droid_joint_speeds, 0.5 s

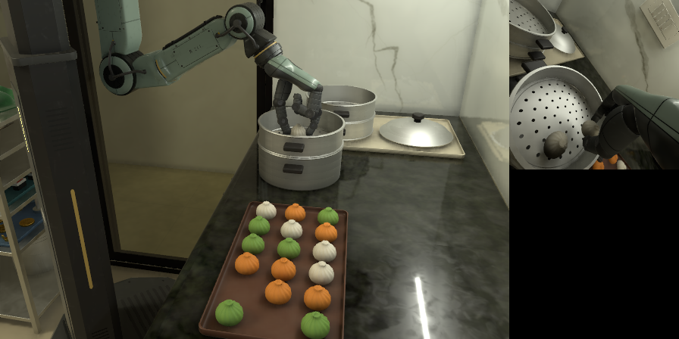R joints 51 -7 127 -1 -81 -21, 349 -331 954, -14 -19 -97, 82 -57 -1, 17, tips 20 31 149, 20 81 150, 8 54 78, -13 51 69. Torso joints 740. Base. Camera -247 -1131 1336, 46 77 -44, 86 -52 0

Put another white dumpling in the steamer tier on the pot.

[0.01, -0.06, -0.13, 0.02, 0.20, -0.02, 0.98, 0.000, 0.000, 0.000, 0.000, 0.000, 0.000, 0.000, 0.000, 0.000, 0.000, 0.000, 0.000, 0.000, 0.000, 0.000, 0.000]
